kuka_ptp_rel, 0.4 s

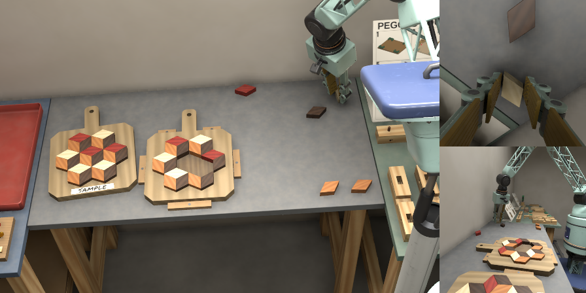R joints -21 41 104 -25 33 93, 805 207 834, 16 -19 -97, 79 61 1, 39. Torso joints 23. Base. Camera -634 521 2285, 65 3 -76, -3 -100 -6

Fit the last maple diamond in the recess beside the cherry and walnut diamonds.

PTP_REL {A1 1.11, A2 -0.70, A3 -0.83, A4 4.89, A5 1.21, A6 -4.98}
GRIP(46.4)
